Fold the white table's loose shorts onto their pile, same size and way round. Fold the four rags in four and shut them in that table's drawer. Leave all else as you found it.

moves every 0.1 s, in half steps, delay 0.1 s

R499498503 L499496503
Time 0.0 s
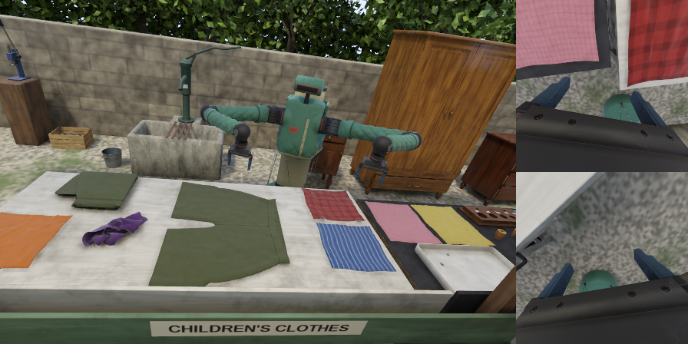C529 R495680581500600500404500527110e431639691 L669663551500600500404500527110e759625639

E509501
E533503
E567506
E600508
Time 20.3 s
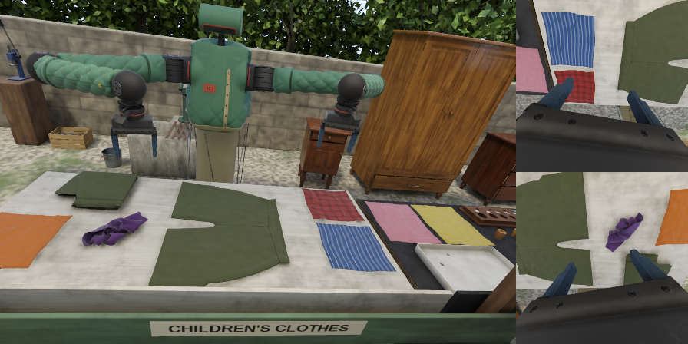C529 R416605442499600499406499465093e308558509 L580591468500600500401500516093e642545579

R510556574502468500496 L464566536500532500496e502516498
R510552572500468500500 L464562534500532500500e500514494
R510554574500468500495 L466564534500530500495e498520490
R510552574500468500500 L466562536500530500500e498520490
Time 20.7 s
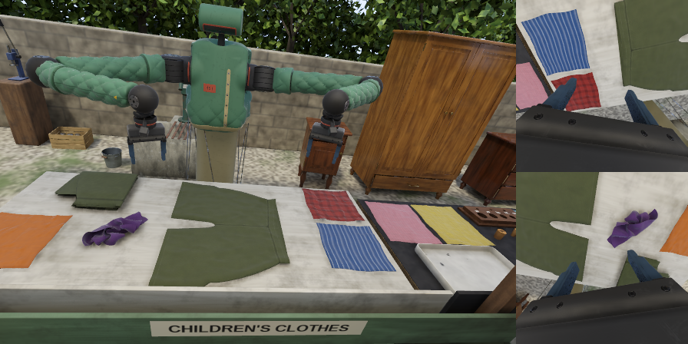C529 R419618458500600500417499444084e304563512 L572606475500600500408500540084e643549582

R510550574500470498496 L466562536500532500496e500522492
R510552574502470500500 L466564536500532502500e498520490
R510554572502470500495 L466564534500530502495
R510556574500468500500 L466564536500530500500
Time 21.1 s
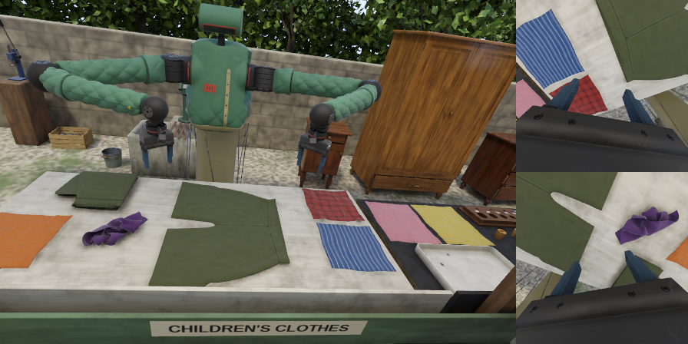C529 R422630474500600500433500426075e302569514 L565621483500600500420500560075e643553582

R508552572500468500496 L466562536500530500496
R510554576502468500500 L464564536500532500500
R510552572500470498495 L466564536500532500495e494516480
R510554574500470498500 L466566536500532500500e492514476
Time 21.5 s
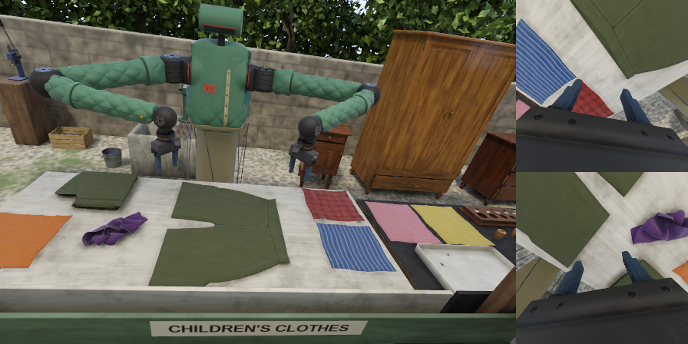C529 R425642490500600500453500412066e302575515 L558636490500600500437500577066e643557581

R510552574500468500495 L466562534500530500495
R512552574500468500500 L464564536500530500500
R510554574500470500496e514528492 L464564536500530500496
R510554574502470500500e516532492 L466564534500532500500
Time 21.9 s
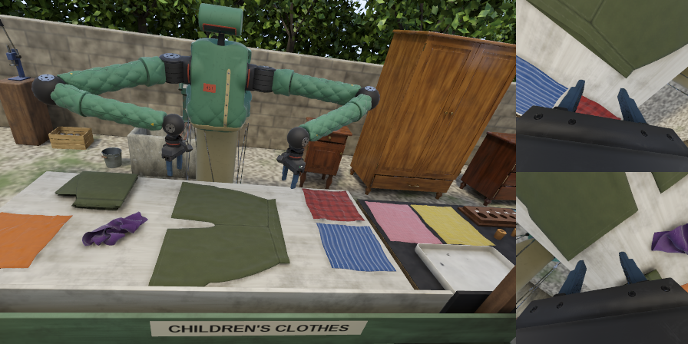C529 R428654505500600500475500403057e304582515 L551651498500600500456500590057e642562578

R510552574502468500495e518536492 L466564536498532500495
R510552574500468500500e520540492 L466564536498530500500
R510552574500468498500e518538494 L466562536500530500500
R508542558500476498500e518530494 L472548528500524500500
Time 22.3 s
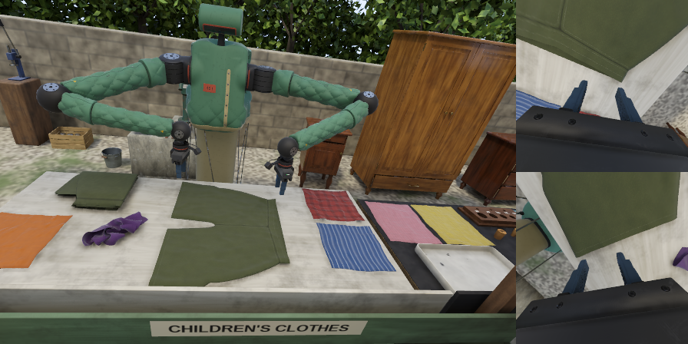C529 R430667521500600500499500400052e307590513 L544665505500600500479500598052e640567573

R504530542500482500500 L480534522500518500500
R502514522 L488516510500510500500
R500502508500498500497 L496504504500504500497
R498498504500500500497 L498498502500500500497
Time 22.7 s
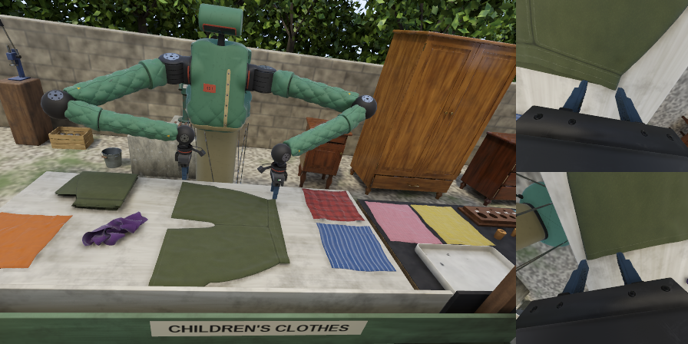C529 R432672528500600500510500400052e310593512 L541672508500600500490500600052e639569571

hold
L498496502
hold
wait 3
R498496502 L498494504
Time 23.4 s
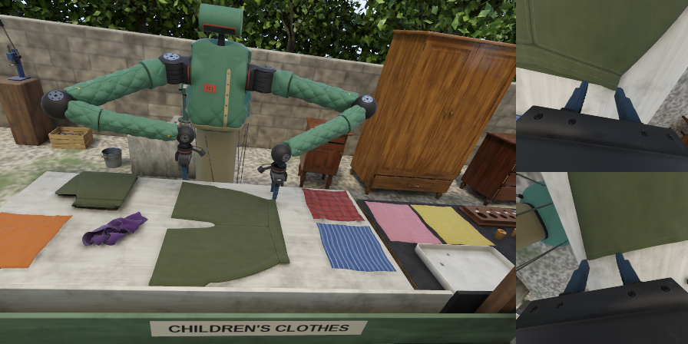C529 R432672529500600500510500401049e309593513 L541672509500600500490500599049e639569572

R496496502
hold
R498498502
hold
R498500502 L498498502
R498508504 L498508502
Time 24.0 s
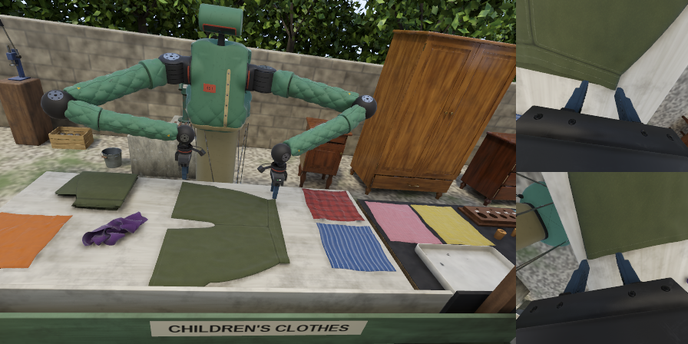C529 R431672529500600500510500401049e309593513 L541672509500600500490500599049e639569572

R498518504 L498518504
R500528504 L498526504
R500536504 L500534506e492508482
R500538506 L500538506e492510482
